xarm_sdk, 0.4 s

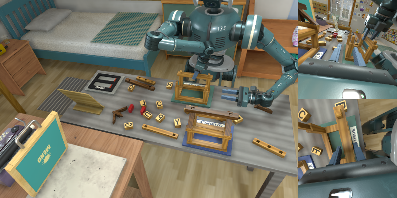R 222 -49 132, 2 -31 -95, -100 -5 0, 38. L 341 141 132, 6 -100 0, -100 -6 0, 37. Base. Camera 1253 183 1001, -62 -35 -70, -38 92 -12
right.set_servo_cartesian([222.2, -48.9, 131.8, 179.9, -18.1, -86.9])
right.set_gripper_position(293)
left.set_servo_cartesian([341.5, 141.1, 132.1, -144.5, -89.8, -122.1])
left.set_gripper_position(284)
base.move(0.0, 0.0, 0.0)

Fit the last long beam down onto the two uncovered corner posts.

right.set_servo_cartesian([236.7, -46.5, 167.6, 180.0, -16.5, -87.4])
left.set_servo_cartesian([341.7, 141.1, 131.4, -146.2, -89.8, -120.5])
base.move(-0.1, 0.0, 0.0)
